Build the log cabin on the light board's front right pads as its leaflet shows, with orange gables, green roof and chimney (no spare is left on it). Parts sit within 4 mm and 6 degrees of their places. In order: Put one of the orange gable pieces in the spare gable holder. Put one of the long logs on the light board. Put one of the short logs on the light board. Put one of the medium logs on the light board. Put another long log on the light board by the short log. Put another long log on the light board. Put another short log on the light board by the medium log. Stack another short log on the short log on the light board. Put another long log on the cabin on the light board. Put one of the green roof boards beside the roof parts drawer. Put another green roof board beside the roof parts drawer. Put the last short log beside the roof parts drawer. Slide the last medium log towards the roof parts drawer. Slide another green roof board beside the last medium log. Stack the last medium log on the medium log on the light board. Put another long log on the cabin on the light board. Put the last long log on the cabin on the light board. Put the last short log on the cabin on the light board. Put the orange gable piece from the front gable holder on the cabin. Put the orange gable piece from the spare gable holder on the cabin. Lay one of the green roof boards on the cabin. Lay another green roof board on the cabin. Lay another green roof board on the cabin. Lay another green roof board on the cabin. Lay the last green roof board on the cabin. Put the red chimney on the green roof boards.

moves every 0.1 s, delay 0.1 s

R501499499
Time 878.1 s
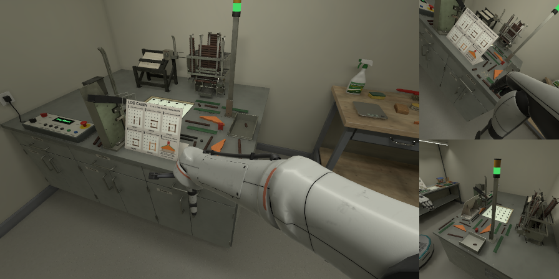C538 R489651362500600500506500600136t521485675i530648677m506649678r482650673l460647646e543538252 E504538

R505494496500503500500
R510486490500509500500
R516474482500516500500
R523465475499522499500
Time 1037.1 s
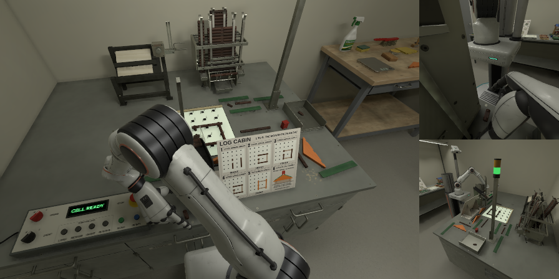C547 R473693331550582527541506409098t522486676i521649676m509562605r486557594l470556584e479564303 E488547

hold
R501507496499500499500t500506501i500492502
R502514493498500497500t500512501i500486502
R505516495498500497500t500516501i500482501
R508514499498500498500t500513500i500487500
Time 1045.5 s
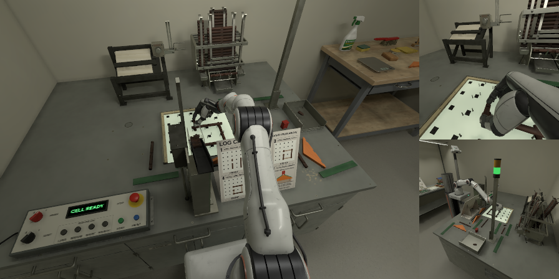C547 R480695464443581488480500598018t521539676i521593678m510564589r486561579l469560572e531597348 E488547

hold
R500499499
R499499499
hold
hold
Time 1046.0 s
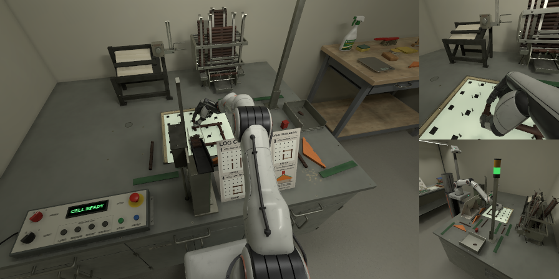C547 R480695464443581488480500598018t521539676i521593678m510564589r486561579l469560572e530597348 E488547

hold
R501504499
R501510498501501501500
R501513498
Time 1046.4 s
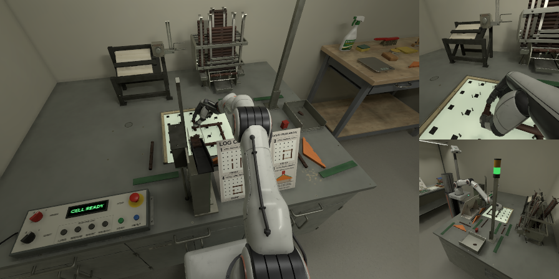C547 R480696464443581489480500598018t521539676i521593678m510564589r486561579l469560572e530598348 E488547

R500513498
R500511499
R500507499
R501502499
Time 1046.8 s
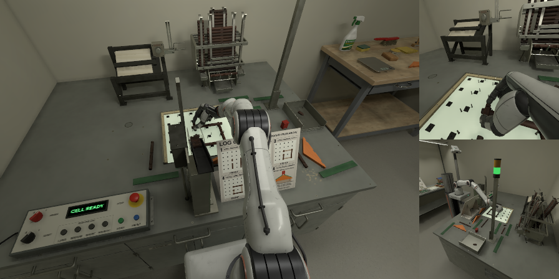C547 R480702463442581489481499598018t521539676i521593678m510564589r486561579l469560572e530601349 E488547

R501500499
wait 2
Rt500506499i501494499
Rt499500500i500499500
Rt500499500i500501500
Rt500498500i500502500
Rt500498500i500502500
Rt500497500i500503500
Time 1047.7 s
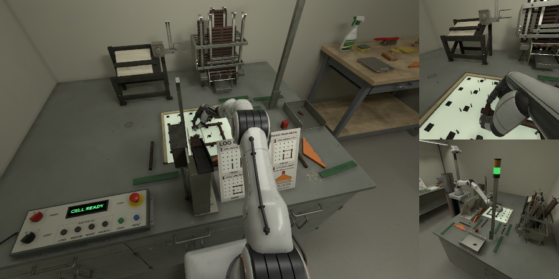C547 R480702464442581489481499598021t521537677i521595678m510564589r486561579l469560572e530601349 E488547

Rt500496500i500505500m500499506r500498505l501497503
Rm500499508l500498504
Rm499499508r500498510l501497508
R500499499i500501500m499500509r500498507l501499504
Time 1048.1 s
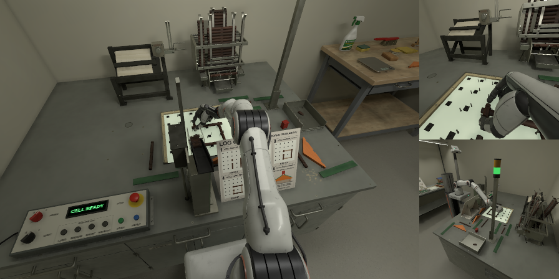C547 R480703464442581489481499598027t521533676i521600678m510563594r486559583l469558575e530601349 E488547

Rm499499507r500500505l501500502
Rm500498505r500500503l500500502
R500493499t501499500m500500503r500500503
R500484499m500501503
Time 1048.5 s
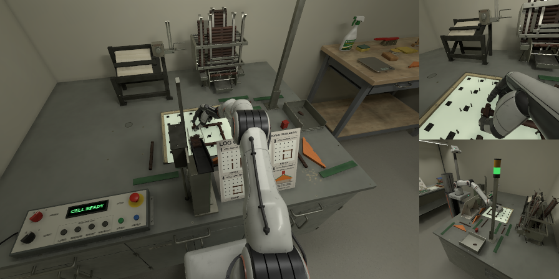C547 R480703464442581489481499598027t521533676i521601678m509561603r486558590l469557579e530601349 E488547

R501477498500500498500r500499502l501500502
R502477496499500495500r500499502l501500502
R503478492498500490500l501500502
R504479486496501484500l500499502
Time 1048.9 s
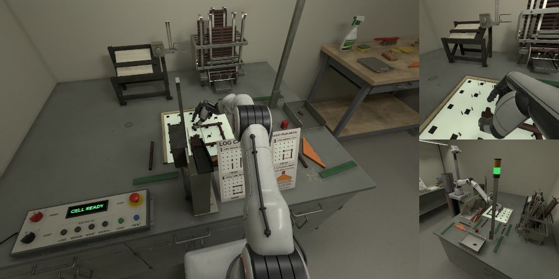C547 R480695463445583489481500598029t522532676i521601678m509562605r486557593l470556583e530595347 E488547

R505478483496501481500
R506479483498501481500
R505485488499500486500
R502492494499500493500l501500500
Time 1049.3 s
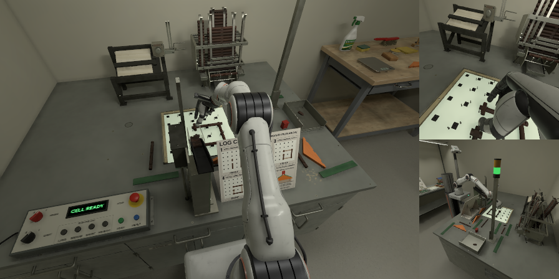C547 R484687457466593487485508599029t522532676i521601678m509562605r486557594l469555584e525580341 E488547

hold
hold
hold
hold
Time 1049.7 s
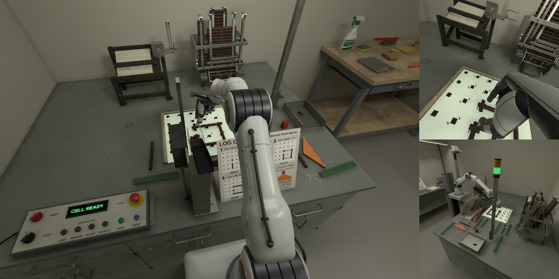C547 R485685455471595486486510598029t522532676i521601678m509562605r486557594l470555584e524578339 E488547

B500499500
B500494500
B500484500
B500471500
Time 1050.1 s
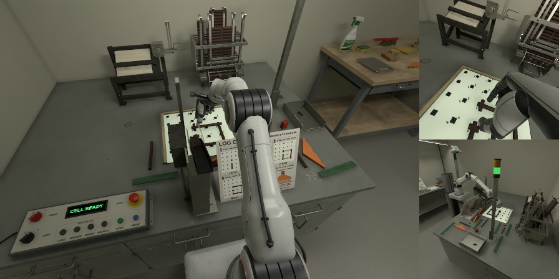C547 R485685455472595486485510598029t522532676i521601678m509562605r486557594l470555584e524578339 E488547

B500460499
B499451499
B499444499
B500439499
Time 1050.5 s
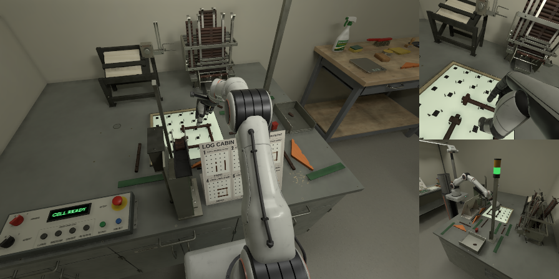C547 R485685455472595486485510598029t522532676i521601678m509562605r486557594l470555584e521578339 E488547

B500436499
B500436499
B499437499
B499440499
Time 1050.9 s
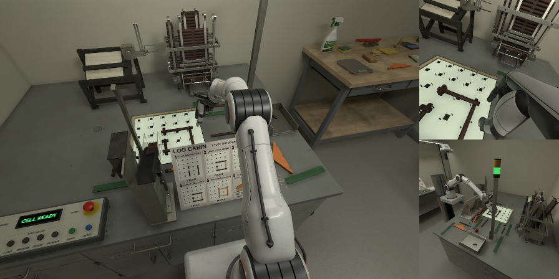C547 R485685455471595486485510598029t522532676i521601678m509562605r486557594l470555584e520578339 E488547

B500446499
B500455499
B500465499
B500475500
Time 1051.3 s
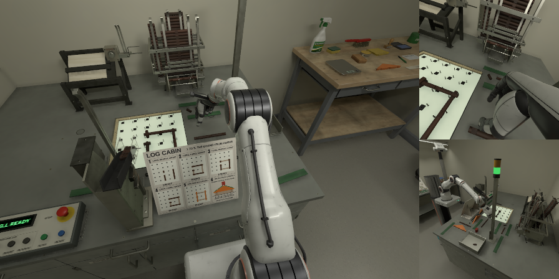C548 R484685455471595486485510598029t522532676i521601678m509562605r486557594l470555584e521578339 E488547

B500486500
hold
hold
hold
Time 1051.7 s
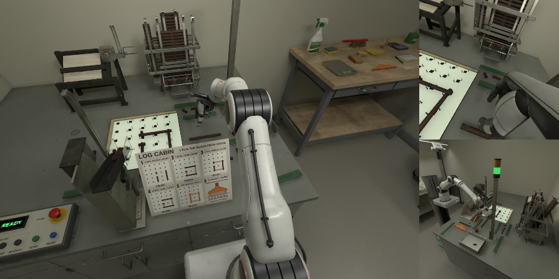C547 R484685455471595486485510598029t522532676i521601678m509562605r486557594l470555584e524578339 E488547

hold
hold
Rt500499501i500502501
Rt499489502i499514502
Rt499472502i499525502
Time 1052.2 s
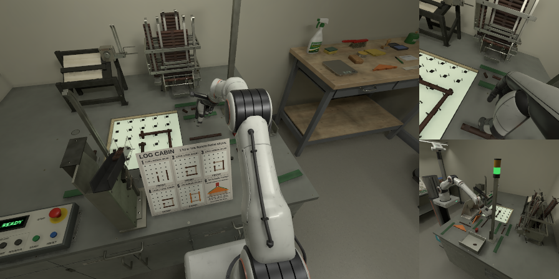C547 R485685455471595486485510598029t522531677i521602678m509562605r486557594l470555584e524578339 E488547

Rt500465500i500538498
Rt501465497i501533496
Rt501478496i501521496
Rt500488497
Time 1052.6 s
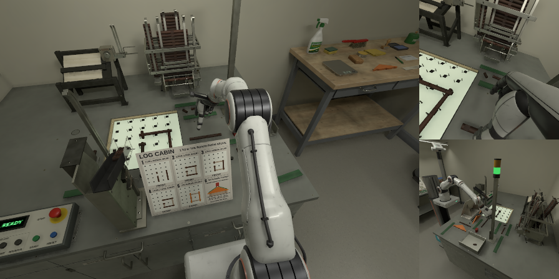C547 R485685455471595486485510598084t521496678i521641678m509562606r486557594l470555584e524578339 E488547

hold
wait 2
Rt500505501i500495501
Rt500513502i500487502
Rt500517502i500483502
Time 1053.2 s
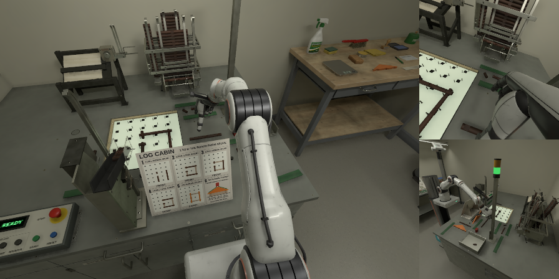C547 R485685455471595486485510598095t521487676i521645677m509562606r486557594l470555584e524578339 E488547

Rt500514501i500486501
Rt500511500i500489500
Rt500510500i500490500
Rt500511500i500490500
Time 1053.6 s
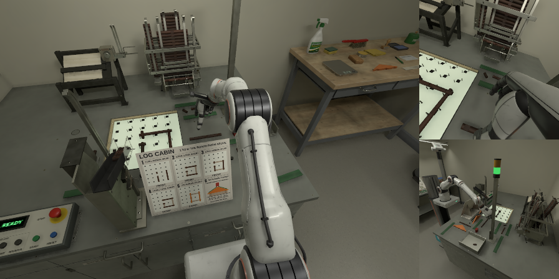C547 R485685455471595486485510598070t521504677i521628678m509562606r486557594l470555584e524578339 E488547

Rt500510500i500489500
Rt500509500i500489496
Rt500508497i500489489
Rt500508492i501488480
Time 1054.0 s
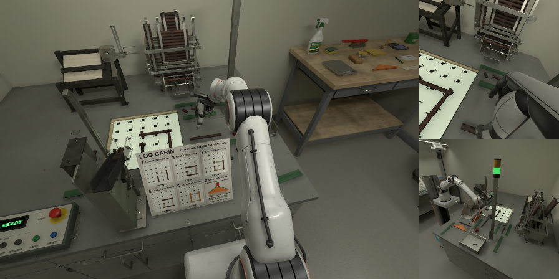C547 R485685455471595486485510598051t521516677i522614678m509562606r486557594l470555584e524578339 E488547

Rt501510484i502490482
Rt501508484i502490489
Rt500504491i501490497
Rt501506492i501495500
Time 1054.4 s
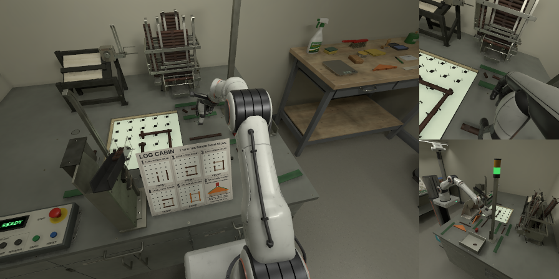C547 R485685455471595486485510598029t523529661i524598656m509562606r486557594l470555584e524578339 E488547

Rt502510495i501495500
Rt502510496
Rt501508499i500497500
Rt500497500i500498500
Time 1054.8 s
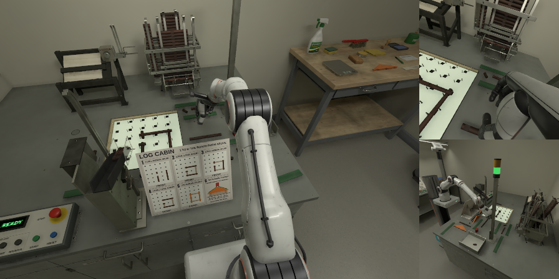C547 R485685455471595486485510598018t524538655i525592656m509562606r486557594l470555584e524578339 E488547

Rt499497499i500496499m500500498r500501498l500500499
Rt500500499i500499500m500499500r500501500l500500501
Rt500502500i500499500m500500501l500500501
Rt501506499i500497499m500500499r499500499l500500499
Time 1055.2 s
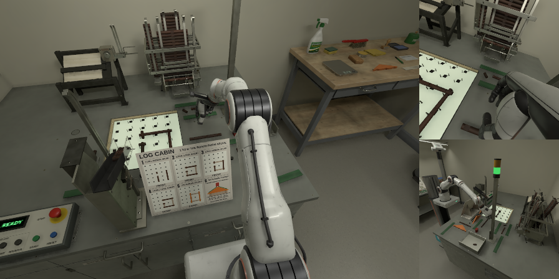C547 R485685455471595486485510598017t524538654i525589656m509562604r486557593l470555584e524578339 E488547

Rt501504500i500501500m500501500r499500500l501500500
Ri500498499r500500499l500500499
R498505495501500494500i500502501r500500501l500500501
R496513490503500486500m500500501
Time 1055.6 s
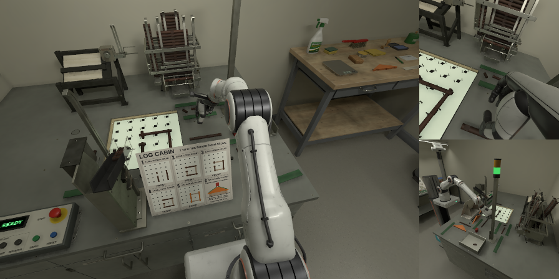C547 R485685455471595486485510598012t525543654i525590656m509562604r486557593l470555584e524578339 E488547

R493517487505500484500
R494516487506499485500
R495516487506498485500
R496516488505498487500
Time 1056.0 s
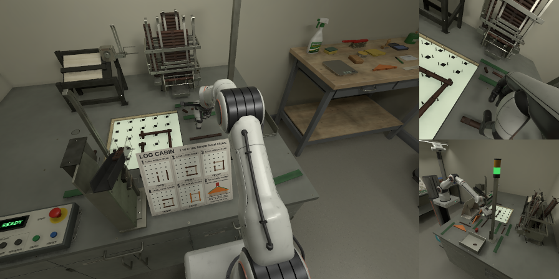C547 R484693451494600493487506599012t525543654i525591657m509562605r486557594l469555585e516575336 E488547

R497515488505497489500
R497515488505496489500
R497515488505496489500
R498515488504496490500
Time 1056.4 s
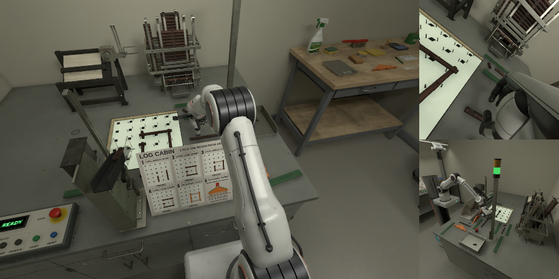C547 R483700447508600499484502599012t525543654i525591657m509562605r486557594l469555585e512574335 E488547

R498513489503496492500
R499507493502497496500
R500501497501499499500
hold
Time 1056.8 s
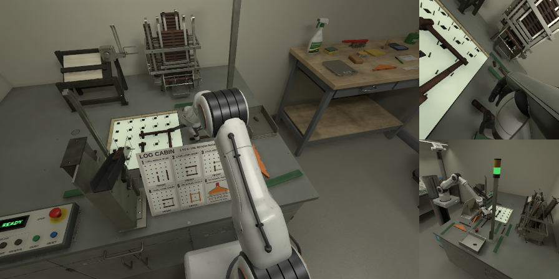C547 R483705443519598505478499598012t525543654i525591657m509562605r486557594l469555585e509575334 E488547

hold
hold
hold
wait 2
R502506500
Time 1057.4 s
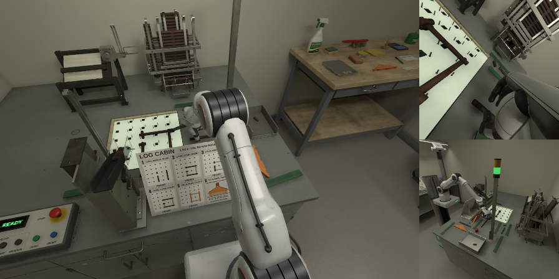C547 R483705443519598505479499598012t525543654i525591657m509562605r486557594l469555585e509575334 E488547

R502513501
R502516500
R501513500
R500508499
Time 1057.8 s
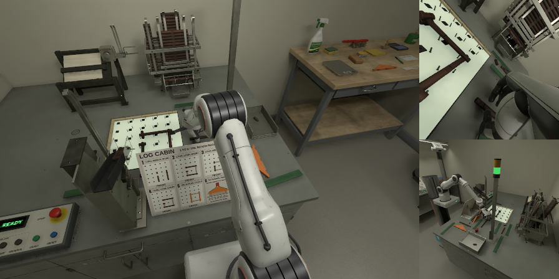C547 R483710443519598504479500598012t525543654i525591657m509562605r486557594l469555585e508578336 E488547

R500505499
hold
hold
hold
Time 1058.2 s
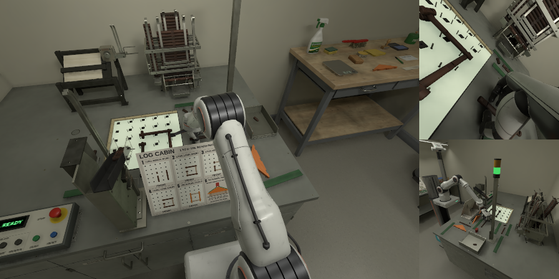C547 R483713443519598505479499598012t525543654i525591657m509562605r486557594l469555585e508580337 E488547

Rt499505501i500495500
hold
Rt500504500i501495500
R501500499t500503500i500495500
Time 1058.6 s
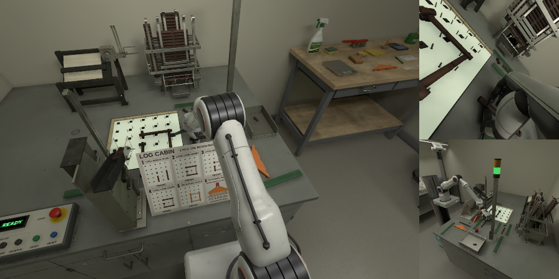C547 R483713443519598505479499598006t524547655i525587657m509562605r486557594l469555585e508580337 E488547

Ri500495500
Rt500502500i500495500
Rt500499499i500499499
Rt501502498i501497498m500500497r500500497l501500497
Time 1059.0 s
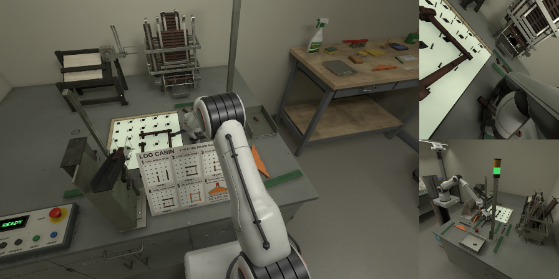C547 R483713444519598505479499598003t524548655i525583657m509562605r486557594l469555585e508580337 E488547

Rt501506496i501494496m500499495r500500496l501501496
Rr500500496
Rt501507498i501494498m500500495r500500496l501501496
Rt501507498m500500495r500500496
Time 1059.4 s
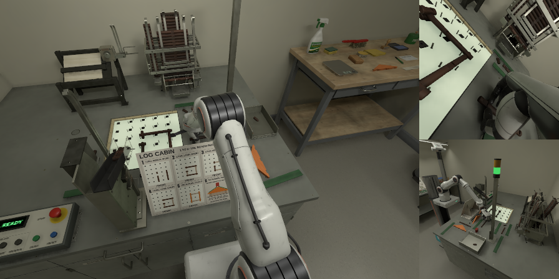C547 R483713443519598505479499598001t525549654i526582655m509561601r486557590l470556581e508580337 E488547

Rr500501496l501501497
Rm500500496r500501496l500501497
R501494499i501494497m500500496r500501496l500501497
R501486499
